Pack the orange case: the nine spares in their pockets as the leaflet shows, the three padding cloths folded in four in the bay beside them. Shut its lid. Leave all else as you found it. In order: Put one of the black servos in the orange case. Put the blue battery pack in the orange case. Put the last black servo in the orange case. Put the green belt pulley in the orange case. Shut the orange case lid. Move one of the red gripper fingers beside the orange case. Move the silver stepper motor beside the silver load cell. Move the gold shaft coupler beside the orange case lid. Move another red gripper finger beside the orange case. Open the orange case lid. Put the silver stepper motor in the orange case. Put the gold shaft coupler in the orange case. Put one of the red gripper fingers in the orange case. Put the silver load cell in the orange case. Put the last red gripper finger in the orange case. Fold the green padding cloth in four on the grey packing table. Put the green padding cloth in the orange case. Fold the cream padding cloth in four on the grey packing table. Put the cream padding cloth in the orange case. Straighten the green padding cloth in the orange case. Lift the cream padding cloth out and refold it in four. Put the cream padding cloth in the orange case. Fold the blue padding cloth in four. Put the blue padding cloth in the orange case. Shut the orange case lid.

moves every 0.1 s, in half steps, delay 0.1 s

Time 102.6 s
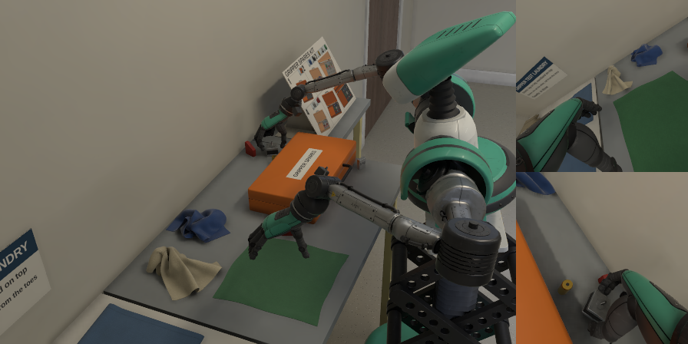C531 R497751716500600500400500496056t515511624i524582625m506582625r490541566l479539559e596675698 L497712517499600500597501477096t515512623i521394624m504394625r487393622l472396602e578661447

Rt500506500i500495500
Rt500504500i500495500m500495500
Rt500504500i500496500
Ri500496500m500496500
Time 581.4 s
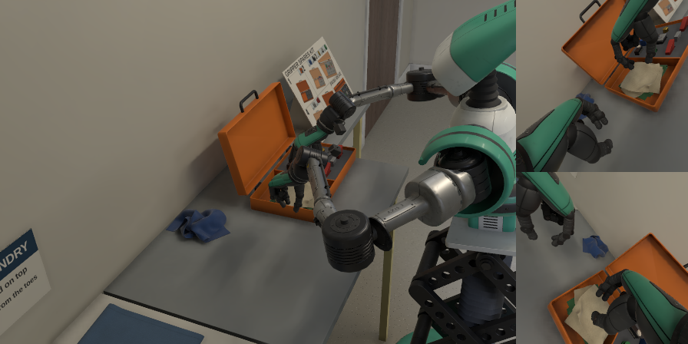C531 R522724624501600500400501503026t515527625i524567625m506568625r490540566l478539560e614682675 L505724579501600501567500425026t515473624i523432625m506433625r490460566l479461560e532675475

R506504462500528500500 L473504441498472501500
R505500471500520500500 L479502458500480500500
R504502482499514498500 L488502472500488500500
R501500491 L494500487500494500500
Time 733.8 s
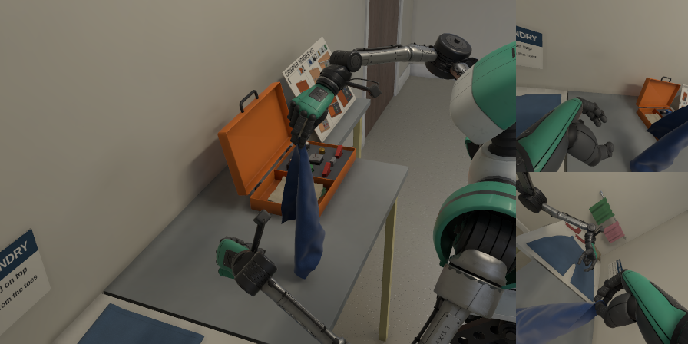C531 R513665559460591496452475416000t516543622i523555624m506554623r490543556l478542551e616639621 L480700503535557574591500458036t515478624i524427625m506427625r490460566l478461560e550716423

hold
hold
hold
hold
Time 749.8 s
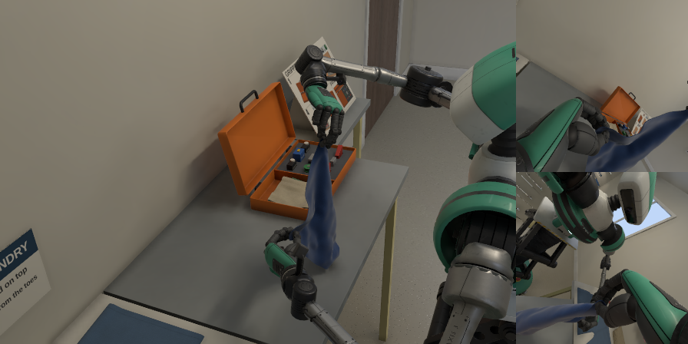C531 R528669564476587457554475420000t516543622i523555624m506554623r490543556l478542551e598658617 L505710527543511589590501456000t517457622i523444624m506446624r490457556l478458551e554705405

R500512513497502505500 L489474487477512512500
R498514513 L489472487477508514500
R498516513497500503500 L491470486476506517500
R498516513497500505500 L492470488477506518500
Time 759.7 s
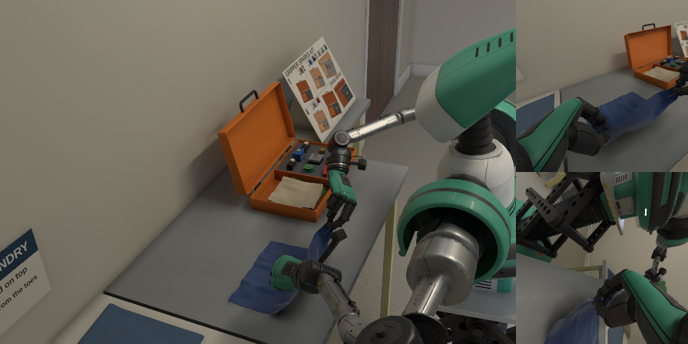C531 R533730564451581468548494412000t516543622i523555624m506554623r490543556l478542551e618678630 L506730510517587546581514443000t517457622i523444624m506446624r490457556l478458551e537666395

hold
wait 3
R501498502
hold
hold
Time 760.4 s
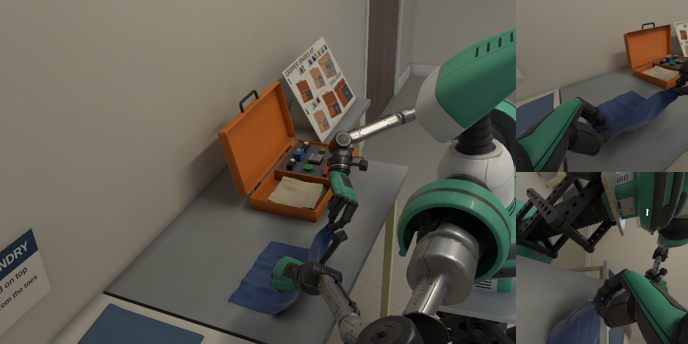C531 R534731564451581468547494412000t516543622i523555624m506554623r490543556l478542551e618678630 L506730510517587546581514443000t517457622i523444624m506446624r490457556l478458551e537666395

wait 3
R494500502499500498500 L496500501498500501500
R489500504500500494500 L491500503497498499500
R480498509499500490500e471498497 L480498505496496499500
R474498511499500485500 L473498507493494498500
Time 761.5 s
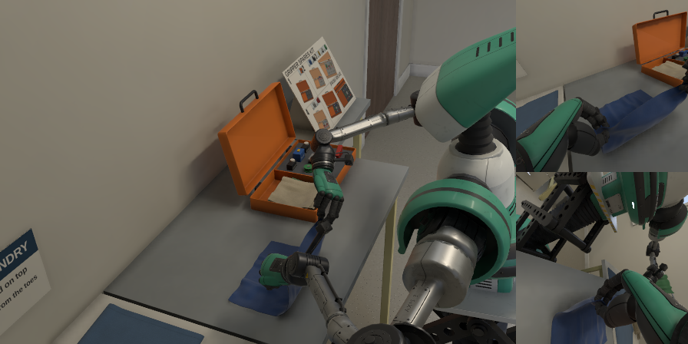C531 R526731568464587466546485412000t516543622i523555624m506554623r490543556l478542551e608679629 L498730513517590540585507447000t517457622i523444624m506446624r490457556l478458551e533673398

R458502514497504486500 L461502516487490494500e469536532
R459504516497504486500 L462504518488492491500
R461508516497504486500 L462506518488494491500
R461510516498506488500e458500483 L462510518488494491500
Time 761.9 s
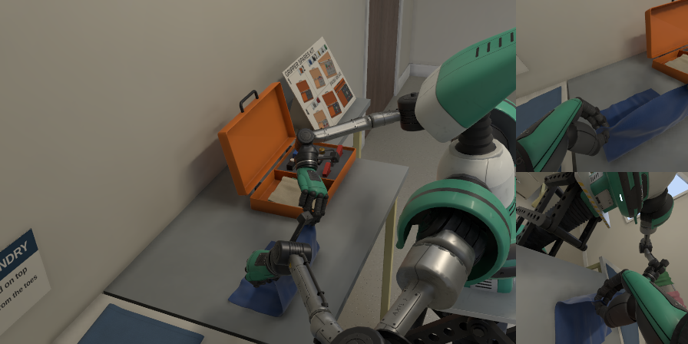C531 R518731571472589465542479412000t516543622i523555624m506554623r490543556l478542551e599680626 L490731516520592534588499452000t517457622i523444624m506446624r490457556l478458551e527681405

R461512516496506489500 L462512518488494491500
R464514517496504489500 L464514517488496489500
R465518514496504489500 L465518516488496489500
R465520514498506488500 L465520516488498489500
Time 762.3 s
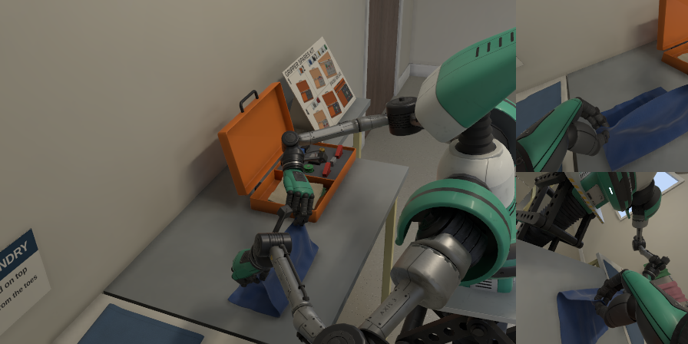C531 R511734575479590463537473411000t516543622i523555624m506554623r490543556l478542551e590681622 L483734519526593527589488456000t517457622i523444624m506446624r490457556l478458551e522687413

R467524514499506490500 L467524516490498489500
R470526512499506490500 L469526515490500489500
R470528512499506490500 L471528514490500489500
R472528512499506490500 L473528514490500489500
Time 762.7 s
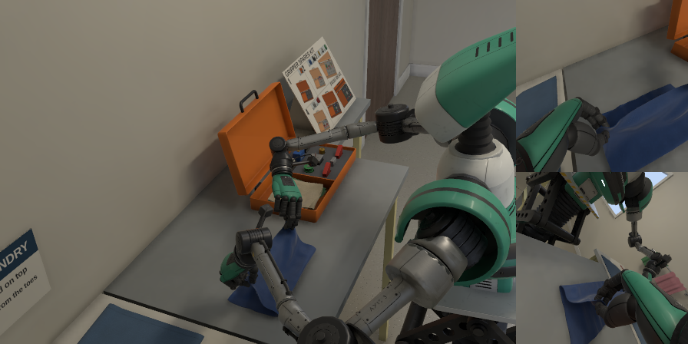C531 R504739577484591462531468410000t516543622i523555624m506554623r490543556l478542551e582684616 L477739522533592520588478458000t517457622i523444624m506446624r490457556l478458551e517692422

R472530512499506490500 L473530514490500489500
R474532511499506492500 L475532513490502491500
R478530510499504492500 L478530510490502491500
R484526508499504492500 L482526508491502493500
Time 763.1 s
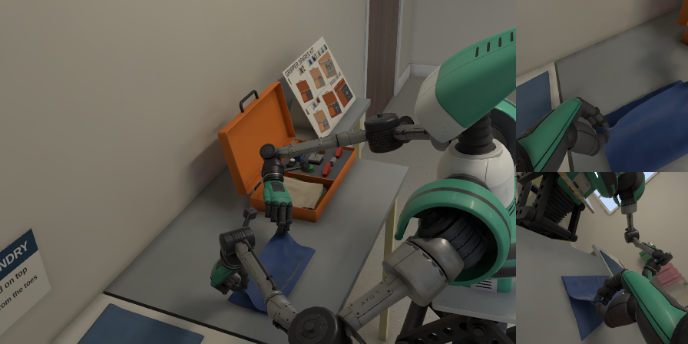C531 R499746580489592461525465410000t516543622i523555624m506554623r490543556l478542551e573686608 L472745525541590513585468459000t517457622i523444624m506446624r490457556l478458551e513694431

R489518504 L487518506494500494500
R492512503501502497500 L493512505497500497500
R496506501 L498506501497500499500
hold
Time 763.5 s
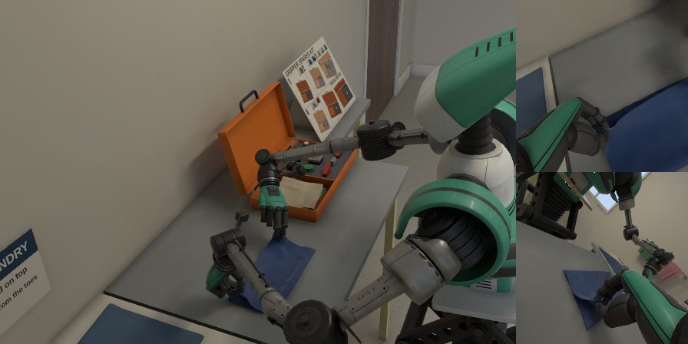C531 R497749581492592461522464410000t516543622i523555624m506554623r490543556l478542551e567688600 L470749526545589509583462460000t517457622i523444624m506446624r490457556l478458551e512696437

hold
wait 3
R500502500 L498500501
R500504500499500498500 L498502501
R499508503 L497506503
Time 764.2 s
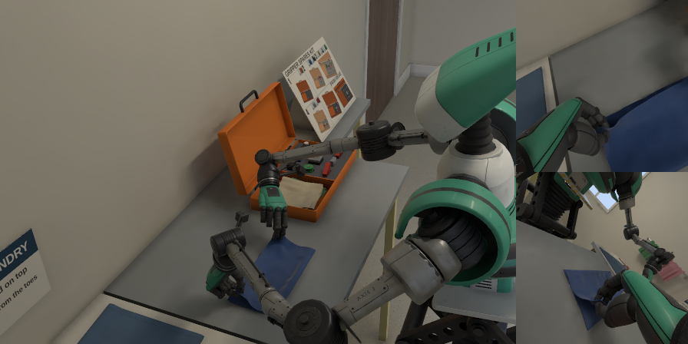C531 R497750581491592461522464409000t516543622i523555624m506554623r490543556l478542551e567688600 L470749525545589509583462460000t517457622i523444624m506446624r490457556l478458551e512696437

R497508503 L497510503503500501500
R495508504503502501500t500501499i500500499m500501500r500499502l500499501 L497510503503498503500t499498499i500501499m500499499r500501502l500501501
R496506506t500490502i500508501m501509502r500498505l501498506 L494506502504498505500t499509502i501493501m500491501r500502506l501501503
R496504508505502502500t499482502i501513501m501514502r500496507l501498505 L493500505503500509500t498517502i501488501m500486501r500503507l501503506
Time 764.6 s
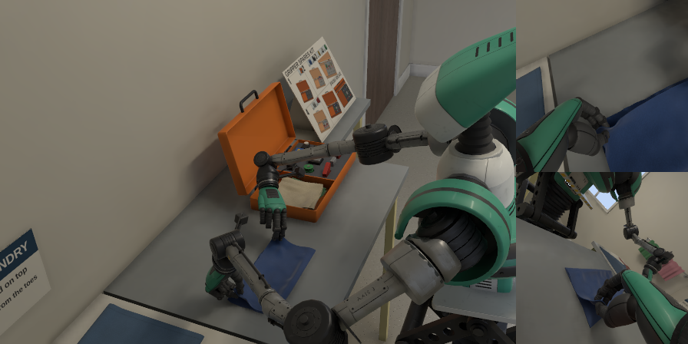C531 R496751581492592461522464409000t516543622i523555624m506554623r490543556l478541551e564688596 L469751526544589510584463460000t517457622i523444624m506446624r490458556l478458551e512697438

R496500508508502504500t499482503i500513502m501513502r500498507l500499504 L493498505504500511500t499518502i500488501m500487502r500501507l501502507
R495496510508502504500i500507501 L493498505506500511500
R495496510508502506500t500497500i500501500m500501500r500501503l500500502 L492498503506500511500t500502500i500499500m500499500r500499503
R495496510508504506500t500496500i500503500m500503500r500500502 L489498504506500513500t500504500i500497500m500497500r500500502l500500501
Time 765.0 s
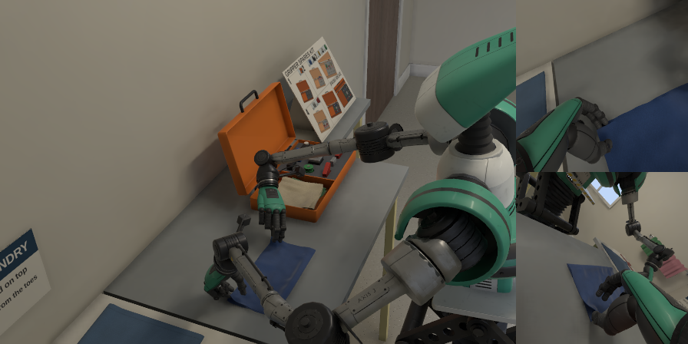C531 R496752583490593466521468408028t515526624i523568626m507568625r490540564l478539556e565688598 L467751527538592513586470459028t515474624i523432625m506432625r490460564l479461558e513697437

R496496512510504505500 L487498505506500513500l500500501
R495496515511506507500t500497500l500500502 L486498507506500513500
R493496515513506506500e516484526 L486496507506500513500
R493494517513506506500 L485494505505500515500
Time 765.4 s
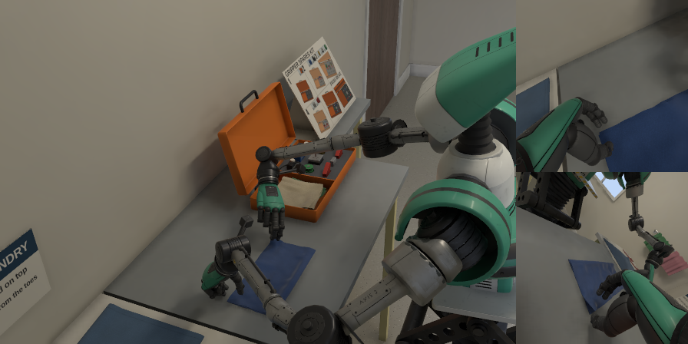C531 R494751586485595472520476405034t514522624i523571626m507571625r490540566l478539558e569687603 L464751528530594517588479458034t515478624i523429625m506429625r490460566l479461560e513697435

R492490513511506507500t500498500i500502500m500502500 L485490505505502515500t500503500i500497500m500497500
R493486511508508506500t500494500i500506500m500506500l501500500 L487486506505504513500t500506500i500493500m500493500
R493478511508510504500 L487478506502506512500i500494500
R494470508507510502500 L489470506500508513500e494486496
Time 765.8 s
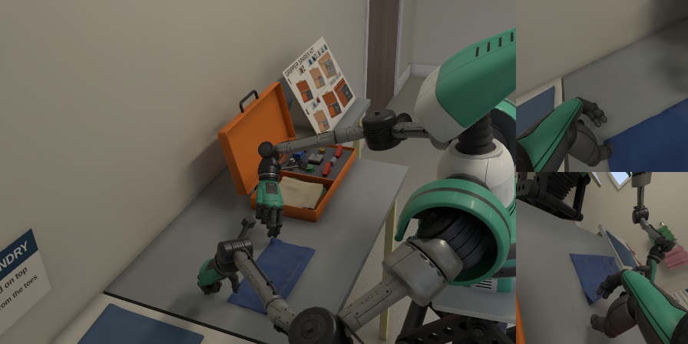C531 R493750589480596481516484403038t515520624i523573626m507573625r490540566l478539559e572684608 L461749530521596520589489456039t515480624i523426625m506426625r490460566l479461560e514698434

R495468504505510502500 L491466503500508513500e492482494
R494468502504510501500 L492466503500508511500
R496472501503508501500 L497472503499508509500
R496478501503506501500 L497478503499506509500
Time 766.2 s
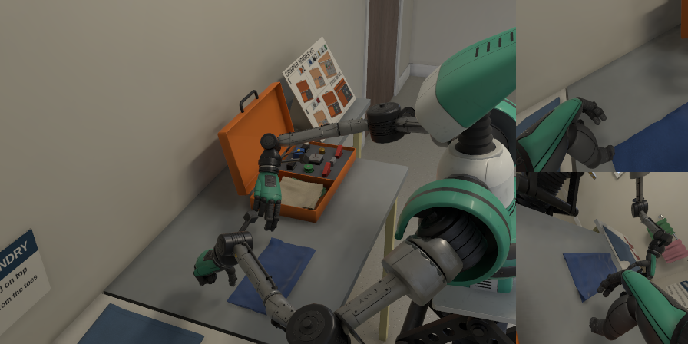C531 R491744591478597487509488401046t514516624i523577626m507577625r490540566l479539559e575680612 L459743531514597519587497451047t515484624i523422625m506422625r490460566l479461560e513695434

R499486503 L498486501499504504500
L498492501
L500498500500502500500
hold
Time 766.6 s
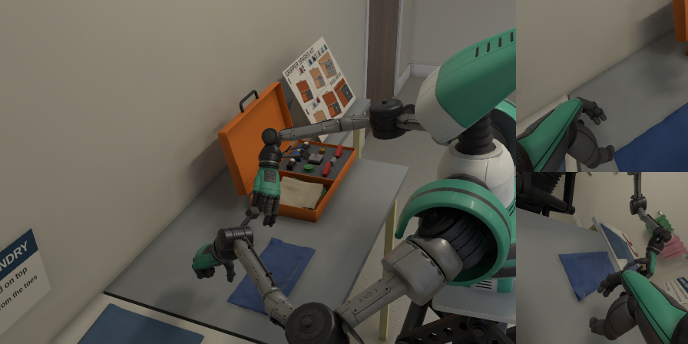C531 R491741591477597488507490401046t514516624i523577626m507577625r490540566l479539559e576679614 L458740531511598518586500448047t515484624i523422625m506422625r490460566l479461560e512694433

hold
R500498500
R499498498500502500500t501498500i500502500m500502500 L502498499500502500500t500502500i500498500m500499500
R499498496499502498500 L506498498500504500500
R500498494501504497500 L511498496499512503500
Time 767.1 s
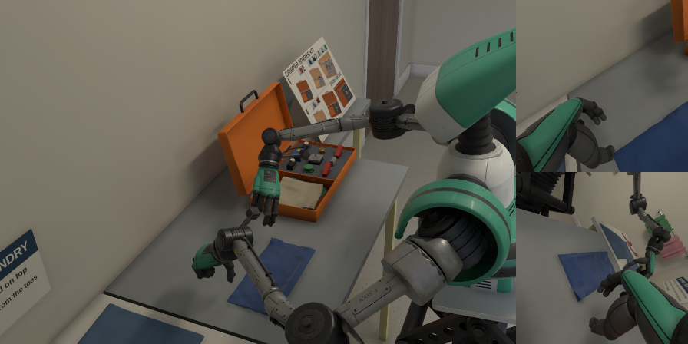C531 R490741591477597488506489401047t515516624i523578626m507578626r490540566l479539559e576679614 L458740531511598518585500447048t515484624i523422625m506422625r490460566l479461560e512694433

R498498488501506496500t500499500 L517498494499520503500
R499496484502510495500 L523496492497526503500
R497496480502512493500 L528494490498532505500
R497496480502512493500 L532494489498536505500
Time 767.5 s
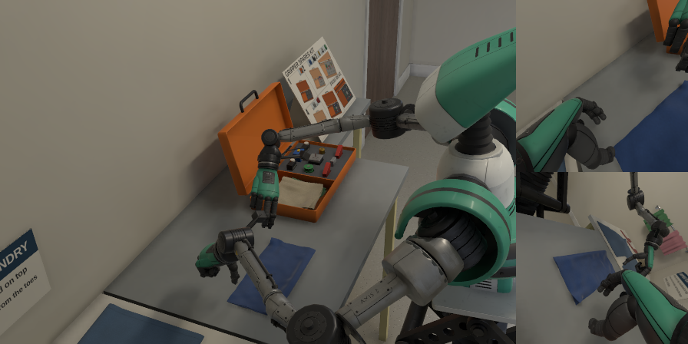C531 R490740588480598490501490400050t515515624i524579626m507579626r490540566l479539559e576679614 L462739530512598515576501435050t515485624i523421625m506421625r490460566l479461560e513693431

R497496480502512495500 L531496487498536505500
R497496480502512495500 L532496489497536503500
R497494480502512493500e501486502 L532496489495536504500
R497496480502512493500 L532494489495536504500
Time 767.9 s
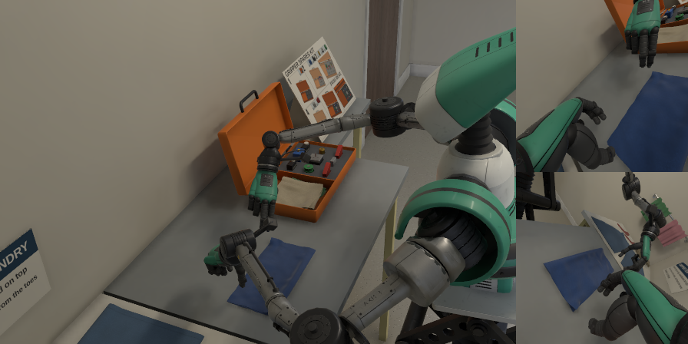C531 R490740585484598493492492401050t515514624i524579626m507579626r490540566l479539559e577678614 L468739527511599510558502418050t515485624i523421625m506421625r490460566l479461560e514691427

R497494478502512493500 L532494489498536505500
R497498478502512493500 L533496491498536505500
R497496478502512493500 L532498493498536505500
R497498478502512493500t500499500i500501500m500501500 L533498497497536503500t500501500i500499500m500498500
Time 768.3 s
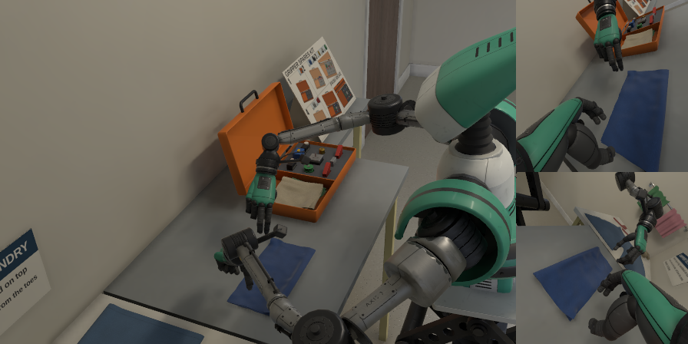C531 R489739580489599496483494402050t515514624i524579626m507579626r490540566l479539559e576676614 L475738525509600505535501406050t515485624i523421625m506421625r490460566l479461560e515690424

R496500476502512493500 L534500501499536503500
R497504473502512495500 L536502506499536504500
R496504472501512496500 L537506510499536504500
R496504472500512494500 L540506511499536504500
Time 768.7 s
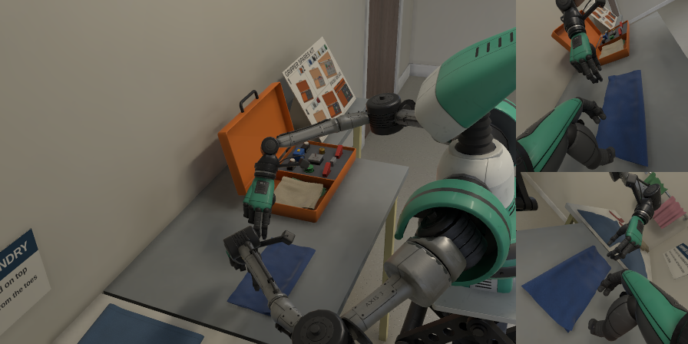C531 R488740575493600498474497403051t515514624i524580626m507580626r490540566l479539559e575675613 L481738525506600502511501401052t515486624i524420625m506419625r490460566l479461560e515690425

R495504472500512494500 L538506512501536504500e494502513
R495506472502512493500 L538506512501538504500
R496506472502512493500 L536506513501536504500
R496506472502510495500e488490491 L537508515499534504500
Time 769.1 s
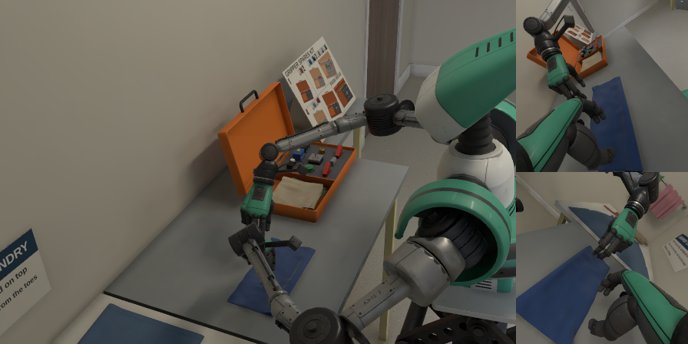C531 R487741570498600499466499406051t515514624i524580626m507580626r490540566l479539559e573675612 L489740528503600501485501401052t515486624i524420625m506419625r490460566l479461560e514691427

R494506470501510496500 L536508519499532504500
R493510467501508496500 L534510524501528504500
R490514465499508498500 L532514531501520502500
R489518462499504498500 L530518538501514502500
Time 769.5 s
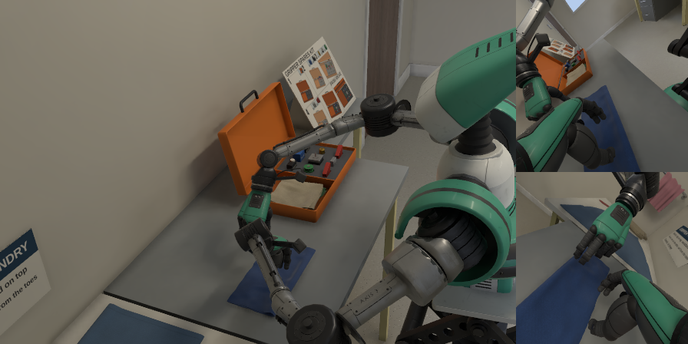C531 R486743564501600500460500408051t515514624i524580626m507580626r490540566l479539559e570674609 L496742532500600501464501407052t515486624i524420625m506419625r490460566l479461560e513693431

R487522462500504500500 L528520543500510500500
R487524464 L523522543500506500500
R488524470 L517524536500504500500
R490524478 L514524527
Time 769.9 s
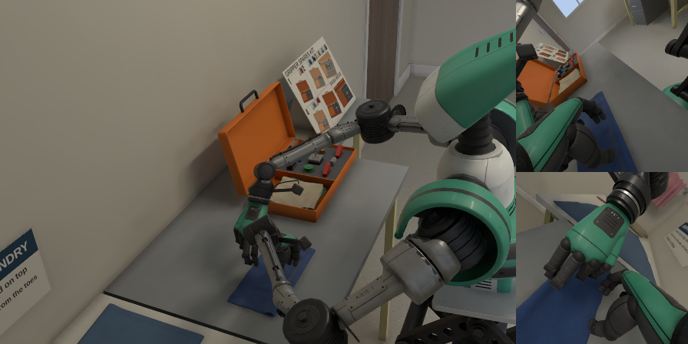C531 R483747556502600500458501409051t515514624i524580626m507580626r490540566l479539559e567676605 L501746540500600500458500409052t515486624i524420625m506419625r490460566l479461560e512697439

R495526487 L508526516
R498526494 L505526507
R499524498e497506492 L503524501
R500518500 L500518500
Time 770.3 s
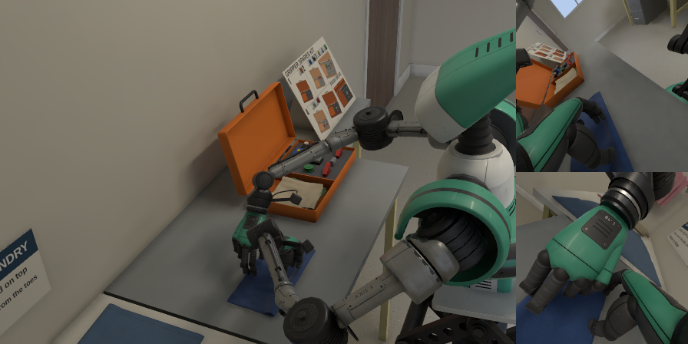C531 R482753554501600500458500409051t515514624i524580626m507580626r490540566l479539559e565679602 L503752543500600500458500409052t515486624i524420625m506419625r490460566l479461560e512699442

R500510500 L500512500
R502508499 L500508500
hold
hold
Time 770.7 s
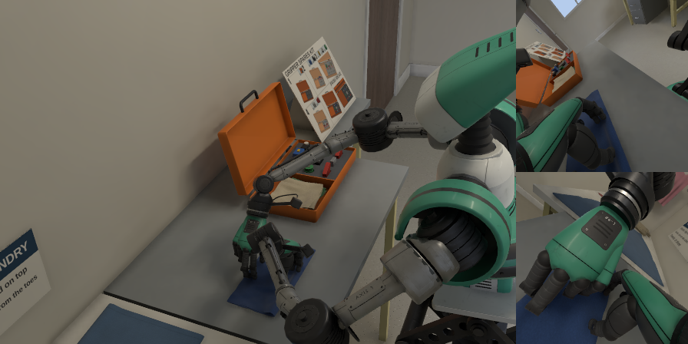C531 R482755554501600500458500409051t515514624i524580626m507580626r490540566l479539559e564680601 L503754543500600500458500409052t515486624i524420625m506419625r490460566l479461560e513700443

hold
R500500500 L500500500
R500502500 L500502500
R500506500 L500506500
R500506500 L502506499
R500506500 L502506499
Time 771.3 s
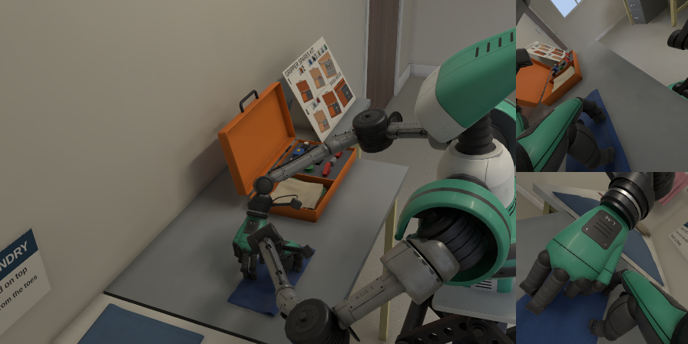C531 R482756554501600500458500409051t515514624i524580626m507580625r490540566l479539559e564680601 L503755543500600500458500409052t515486624i524420625m506419625r490460566l479461560e513701443

R502508499 L500508500
Rm499501500
L500506500m501500500
R500508500t500503500i500498500m500499500 L499506498t501497500i500501500m500501500
R499508498t501510499i500495499m500496499r500501498l500500499 L499506496t501490500i500504500m500504500r500500498l500500498
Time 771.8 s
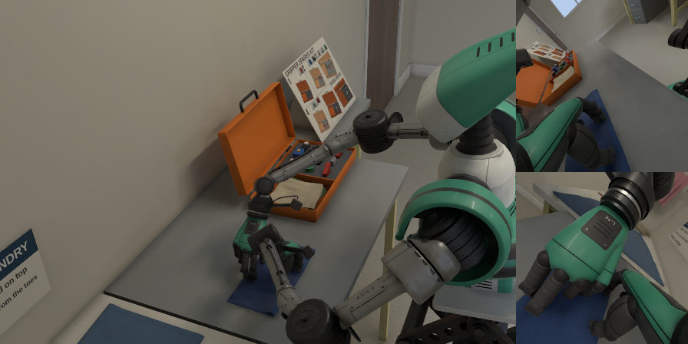C531 R482756554501600500458500409051t515513624i523580626m506580625r490540566l479539559e564681600 L503755543500600501458501409052t515487624i523420625m506420625r490460566l479461560e513701443

R499508496t501516498i500492499m500493499r500500497l500500497 L498506494t501484498i500507499m500507499r500500497l501500497
R499508496t501518497i500491499m500492499 L497506492t501482497i500509499m500508498
R499506496t501515497i500492499m500492499r500500497 Lt501485497i499509499m500508498r500500497l501499497
R499506496t501511498i499493499m500493499r500500497l501501498 L496504495t501490498i499508499m500507499r500500497
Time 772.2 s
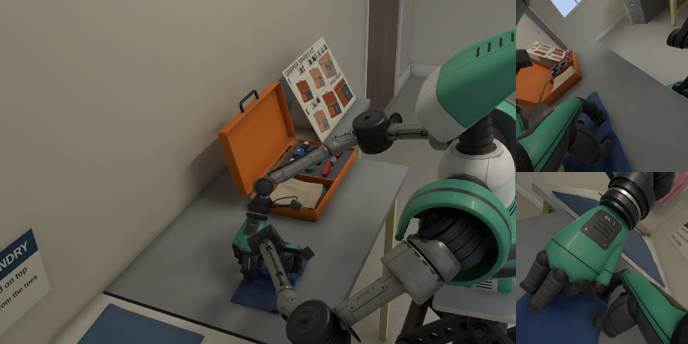C531 R482756553501600500458500409029t516529622i523572625m506572624r490540563l479539557e564681600 L502755542500600501458501409029t515471622i523427624m506427624r490460563l479461557e513701442

R497506497t500507499i499493499m500493499l501501498 L496504495t501493499i500507500m500506500l501500498
R497506497t500505500r500500497l501501498 L495506493t500494500i500506500m500505500r500500497l500500498
R499506498t500505500i500495500m500495500l500500498 L497506492t500495500i500505500m500505500l500500498
R499508496t500503500r500501497l500500498 L497506492i500505500m500504500r500499497l500500498
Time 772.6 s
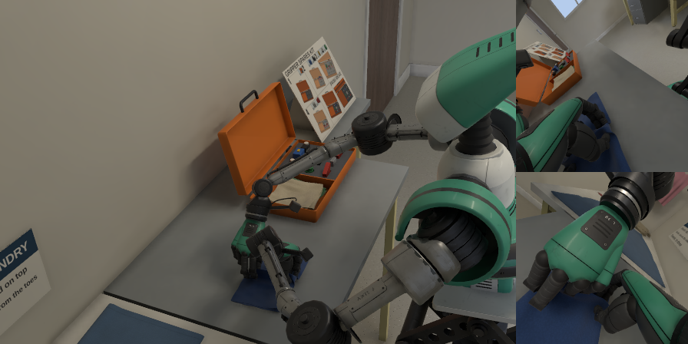C531 R481756552501600500458500409012t516537621i523564623m506565623r490540560l479540554e563681599 L502755542500600501458501409013t516463621i523435624m506434623r490460560l479460554e513701442

R499508496t500505499i500495500m500496500l500500498 L497506492t501495499i500505500m500505500l500499498
R499508496t500503499m500497500r500501498l500501498 L495506493t500497500r500499498
R499508496t500505499i500496500m500496500 L495506493t501495499i500505499m500505499
R499508496r499501499 L495508493t500497499r500499499l500499499
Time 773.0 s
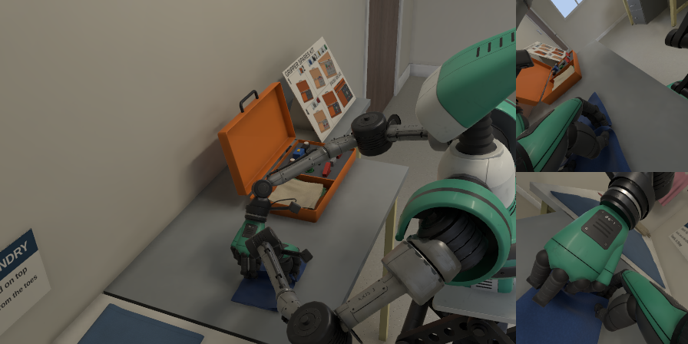C531 R481756551501600499458500409005t517540621i523560623m506560623r491541557l479541552e563681598 L501755541500600501458501409005t516459621i523439624m506439623r490459557l479460552e513701441

R499508496t500505499i500497500m500497500r499501499l500501499 L497506492t501494498i499505499m500504499
R499508496t500507498i500496500m500497500 L497506492r499499499l500499499
R499508496m500496500r500501499 L495506493r499499499
R497508497t500508497i500496499m500496499 L495508493t501494498i500505499m500504499
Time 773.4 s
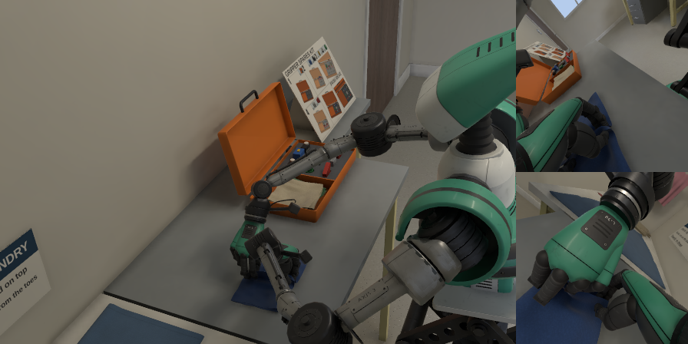C531 R481756550501600500458500409002t517540622i523557624m506558623r490542556l478542551e562682597 L501755540500600501458501409002t516458621i523441624m506441623r490458557l478458551e513700440

R497508497t500509497 L495508491r500499499
R496508495i499496499m499496499r500501500 L495506491t501493498
R498508494 Li499505499m499504499
R498508494t500510497 L497508492
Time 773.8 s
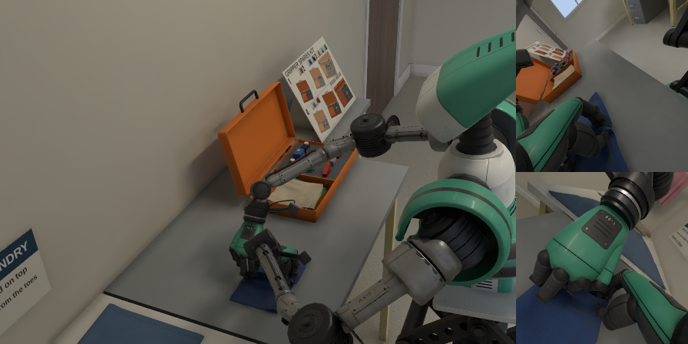C531 R480756549501600500458500409001t517540622i523556624m506556623r490543556l478542551e562682597 L500755539500600501458501409002t516458621i523442624m507442623r490457556l478458551e514700439

R499508496i500495499 Lt501492498i499506499m499505499
L498506494
R499508498m500496498 Lm500505498
Rt500511496 Lt501490497i499507498m500506498
Ri499495498m500495498
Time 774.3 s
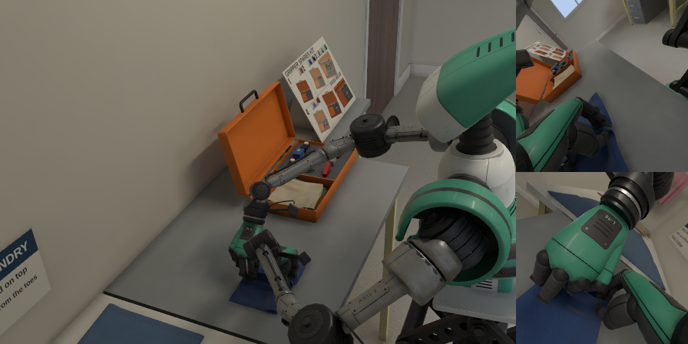C531 R480756548501600500458500409001t517540622i523556624m506556624r490543556l478542551e562682596 L500755538500600501458501409002t515458622i523442625m506442624r490457556l478458551e514700439

hold
R500508500 Lm500507497
hold
R500506500 L499506496i499508497
R500502500 L499504496
R500498500 L499498498498502501500
R500494500 L499494498
R500486500 L500488500t501489496
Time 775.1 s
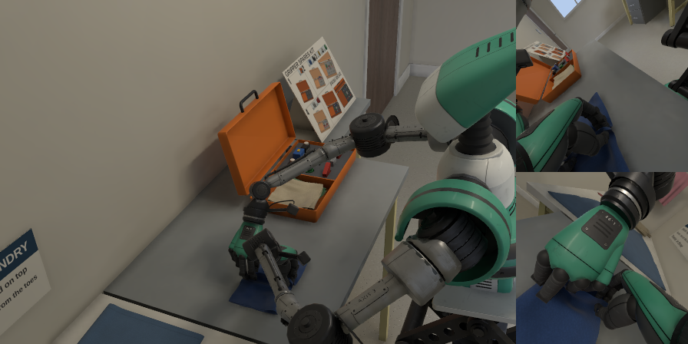C531 R480756548501600500458500409000t517541622i523556624m506555624r490543556l478542551e562681596 L500755538500600500457500410001t515458623i523442625m506443624r490457556l478458551e514700439

R500480500i499494498 L500480500
R500476500 L500476500
R500476500 L499474498
R499472503501502497500 L498472501499502498500
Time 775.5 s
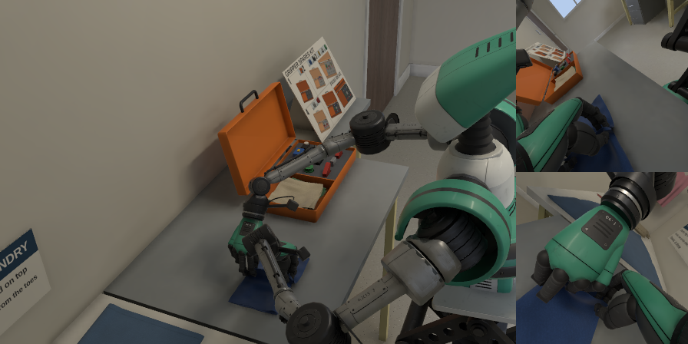C531 R480752548501600500458500409000t516541622i523556624m506555624r490543556l478542551e562680597 L500751538500600500457500410001t515458623i523442625m506443624r490457556l478458551e513699438

R499468503t500511496 L498468501
R498464501500500500500 L499464503
R498462501 L498462501
R498462501e499476504 L498462501
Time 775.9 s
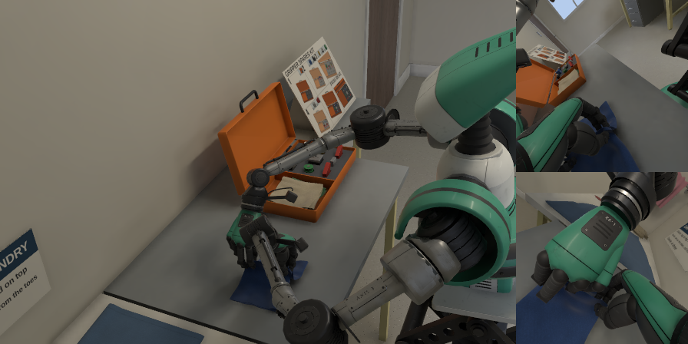C531 R479745549502600500458501409000t516541622i523556624m506555624r490543556l478542551e562677599 L500744538500600500456500410001t515458623i523442625m506443624r490457556l478458551e512697438

R498462501 L500462500
R498462501 L498462501
R498462501 L498462501498500501500
R498460501 L498462501
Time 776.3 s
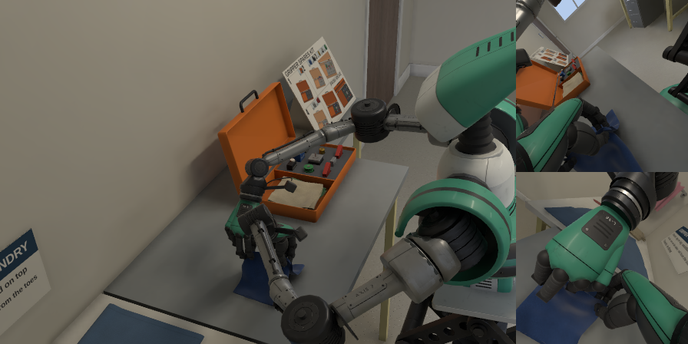C531 R479738549501600500458501409000t516541622i523556624m506555624r490543556l478542551e562672600 L499737538500600500456500410001t515458623i523442625m506443624r490457556l478458551e511694439

R496462501 L497462503
R493462505 L495464504
R491462505 L491462505
R487462506 L487462505
